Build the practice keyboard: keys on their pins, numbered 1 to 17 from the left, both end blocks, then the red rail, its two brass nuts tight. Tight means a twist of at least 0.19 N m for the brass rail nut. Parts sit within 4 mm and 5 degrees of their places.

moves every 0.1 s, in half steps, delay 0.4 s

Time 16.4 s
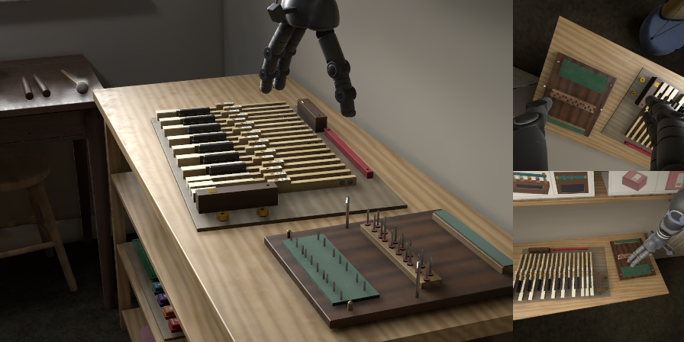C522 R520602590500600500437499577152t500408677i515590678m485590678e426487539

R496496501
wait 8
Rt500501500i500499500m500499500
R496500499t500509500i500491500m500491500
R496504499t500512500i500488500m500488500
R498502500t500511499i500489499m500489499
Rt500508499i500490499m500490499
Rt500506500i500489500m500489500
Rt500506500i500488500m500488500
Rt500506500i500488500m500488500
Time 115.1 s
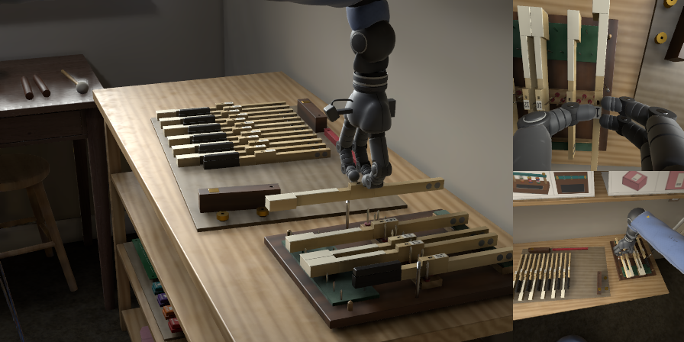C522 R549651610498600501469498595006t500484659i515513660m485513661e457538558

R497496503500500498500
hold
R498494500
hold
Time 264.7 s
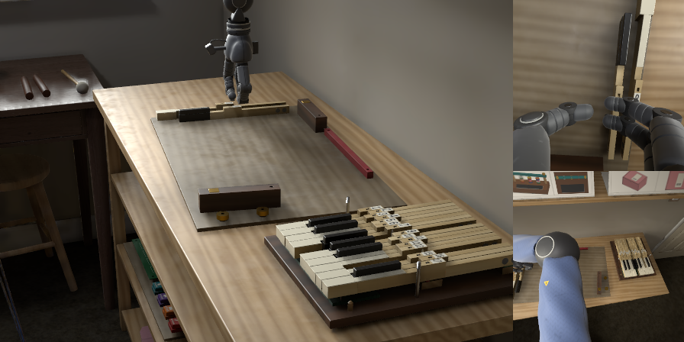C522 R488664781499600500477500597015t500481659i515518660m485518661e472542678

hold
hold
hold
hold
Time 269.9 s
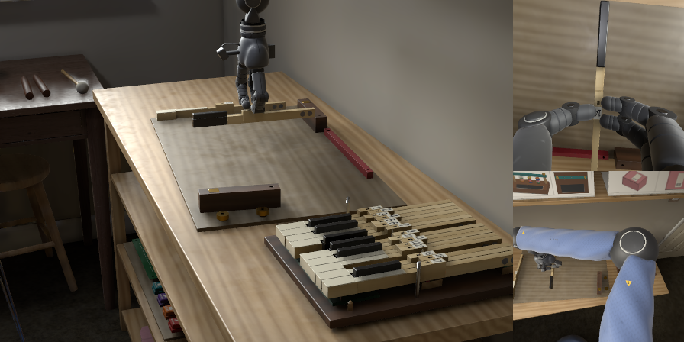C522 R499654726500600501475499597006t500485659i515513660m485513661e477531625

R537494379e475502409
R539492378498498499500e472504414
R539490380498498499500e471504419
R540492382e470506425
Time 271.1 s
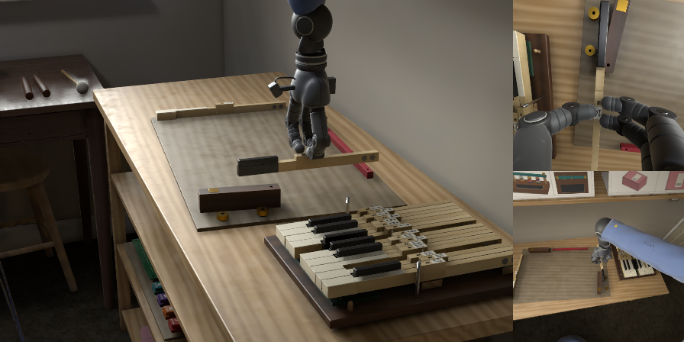C522 R526651644499600501470499595006t500485659i515513660m485513661e459531565

R551496384498500499500e495512487
R551498386e501514496
R553500387498498499500e507518502
R554502391e514516513
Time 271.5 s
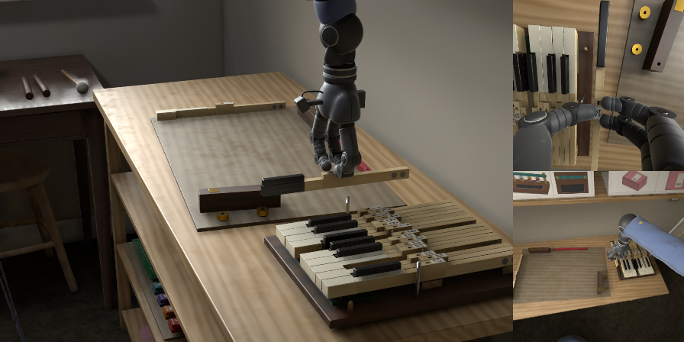C522 R538650618499600501469498595006t500485659i515513660m485513661e453532555

R552502396e520516522
R544500414e521514526
R536500431
R525502452
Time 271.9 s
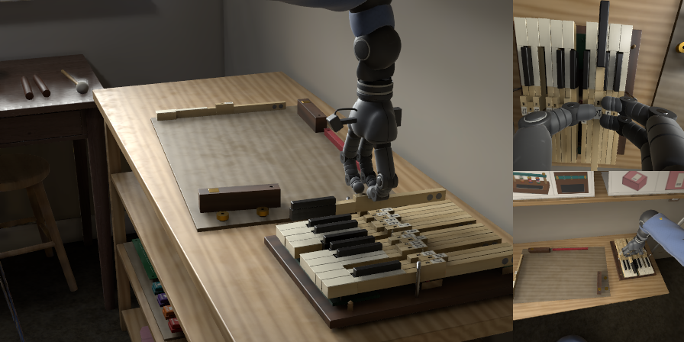C522 R550650592499600501468499595006t500485659i515513660m485513661e452534553

R515504471
R507504486
R501504496
hold
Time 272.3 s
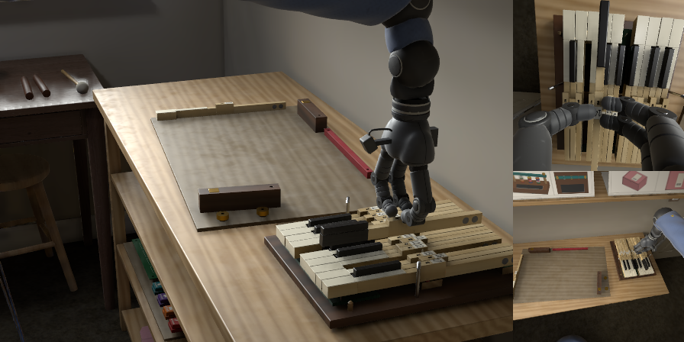C522 R561652571499600501468499595006t500485659i515513660m485513661e455536556

hold
hold
hold
hold
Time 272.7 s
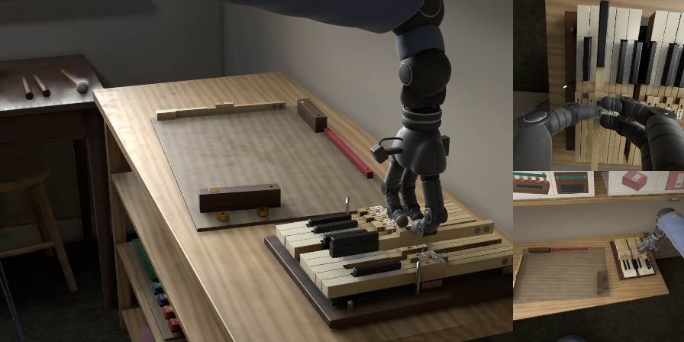C522 R563654567500600501468499595006t500485659i515513660m485513661e457538558

R496494501
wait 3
Ri500493496m500495498
hold
hold
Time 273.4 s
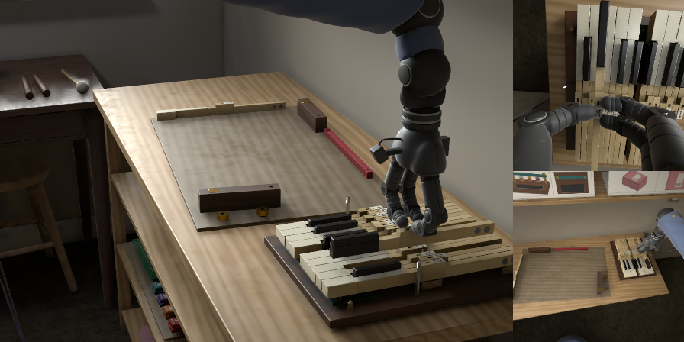C522 R563654567500600500468500595006t500485659i515513660m485513661e456538558

R499496504
R503498505500500498500e511520512
R512502507501502496500e513528511
R518504508500502494500e516530514
R517502510
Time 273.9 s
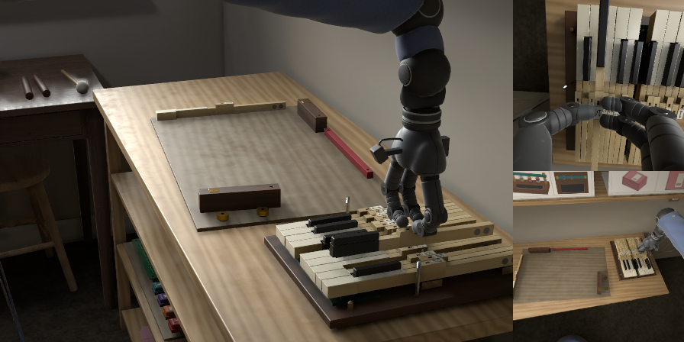C522 R563654567500600500468500595006t500485659i515513660m485513661e456538558

R515498509
R510496508
R505496505
R503496503
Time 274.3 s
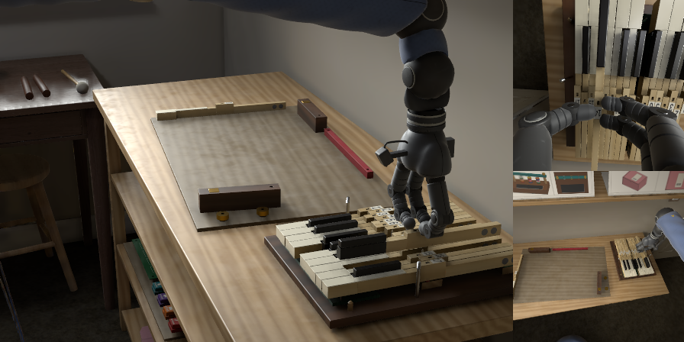C522 R568655568503600500469500595006t500485659i515513660m485513661e458542559

hold
hold
hold
R497498503
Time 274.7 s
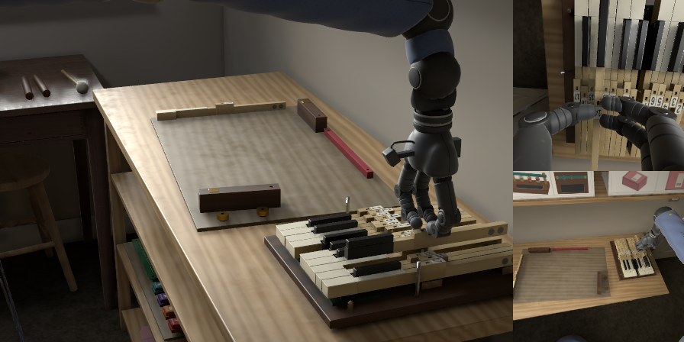C522 R570655569503600500469501595006t500485659i515513660m485513661e460542561

R497502503
R496506501
R496510501
R496512501
R496514501
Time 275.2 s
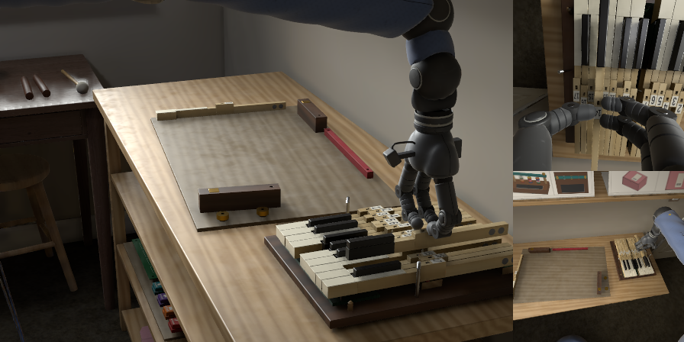C522 R570656569503600500469501595006t500485659i515513660m485513661e460543562

R496516501
R496514501
R497510503
R497506503t500506497i500495497m500496498
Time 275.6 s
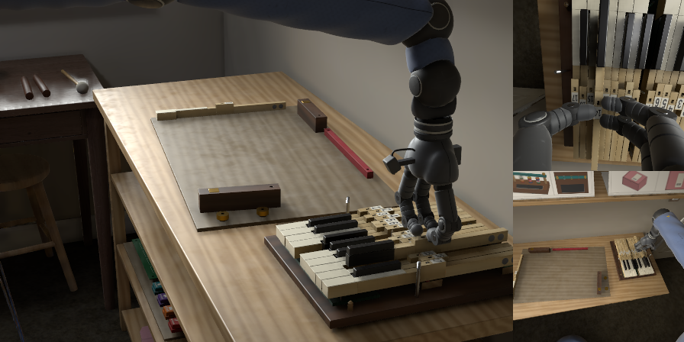C522 R570659569503600500469501595006t500485659i515513660m485513661e460544562

R496502501t500502499i500498499m500499499
Rt500499500i500501500m500501500
Rt500498500i500503500m500503500
Rt500496500i500504500m500504500
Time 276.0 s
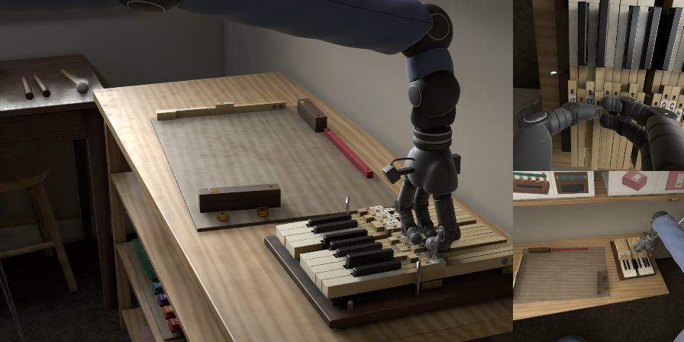C522 R570663569503600500469501595006t500485659i515513660m485513661e461546562

Ri500504500m500505500
Rm500503499
Rt500500499
hold
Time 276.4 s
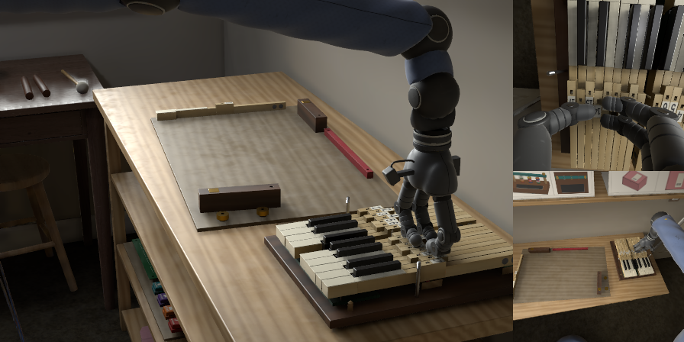C522 R570663569503600500469501595010t500482659i515515660m485515661e461547562

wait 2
R495484505
R493472512
R484474535
R474482560
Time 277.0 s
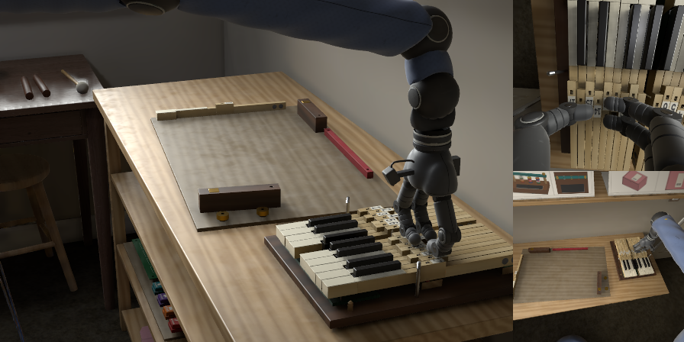C522 R570663569503600500469501595014t500481658i515518660m485518660e461547562

R461488591e500490502
R454490611e501490504
R450488620e504494507
R448490625e508494514
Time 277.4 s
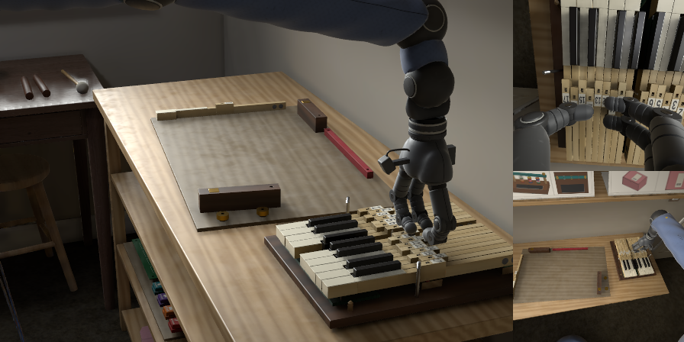C522 R568660574503600500469501595014t500481658i515518660m485518660e459544561

R450492625502502501500
R450496625
R450498626e522502536
R450500626501502504500e527500547
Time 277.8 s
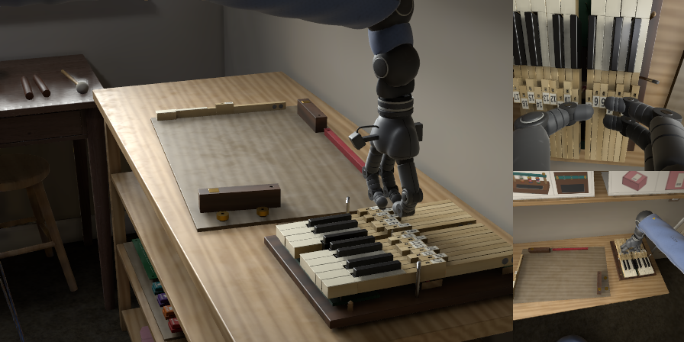C522 R557658603504600500469501595014t500481658i515518660m485518660e458540559

R450500625e527504547
R450502626e528506551
R450502625502502501500e529506557
R450502625e528502561
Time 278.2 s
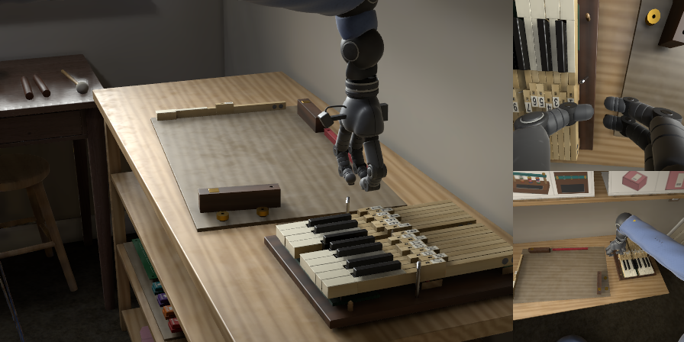C522 R547657626503600500470501595014t500481658i515518660m485518660e460539563

R448502627
R450502625
R450502625500502502500e531512579
R450500626e528506584
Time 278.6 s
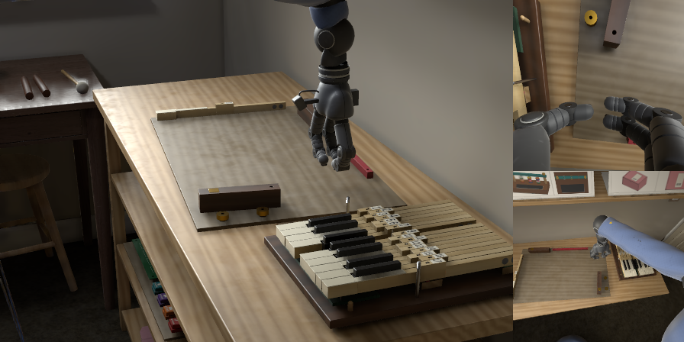C522 R537659654502600500472500596014t500481658i515518660m485518660e466539575

R448502627e524504585
R448502625502502500500e522510587
R450500625e520508594
R450502625500502502500e515488606
